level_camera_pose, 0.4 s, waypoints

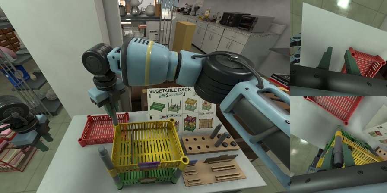R -126 334 311, -1 100 0, 65 1 76, 21. L -411 464 244, 0 100 -1, -17 1 99, 32. Base. Head -7 40. Camera 658, 0 64 77, 100 0 0
R469584328499600500565501576021 L397616311500600499483501599032 B500500500 E500500

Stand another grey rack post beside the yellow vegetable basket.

R469585328499600500565501576000 L397616311500600499484501599032
